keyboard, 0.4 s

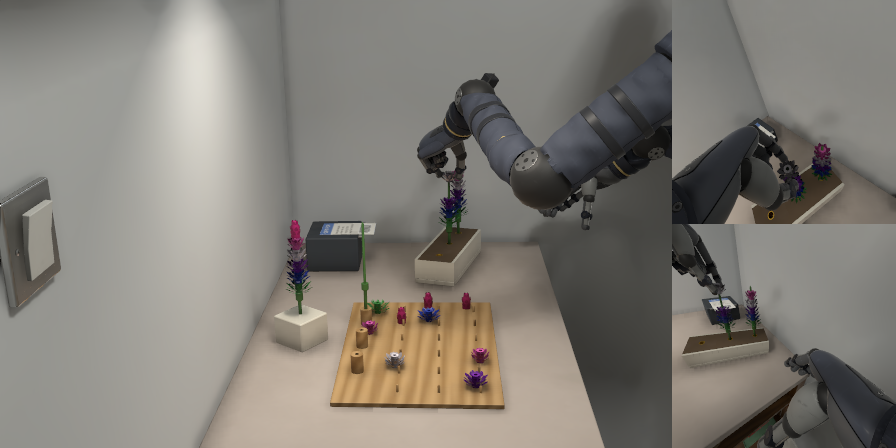R 441 548 1707, -45 86 -22, -49 -3 87, 96, tips 15 -12 123, 21 106 124, 4 106 125, -13 107 122, -28 104 102. L 205 448 1715, 23 91 35, 83 0 -56, 16, tips 15 -25 124, 15 -68 125, 7 -44 63, -10 -42 56, -22 -42 51. Camera 652, -1 30 95, 100 5 0

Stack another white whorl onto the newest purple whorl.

L> f31 x15 thumb -1 3 1 index -1 -3 1 ring 0 -1 0
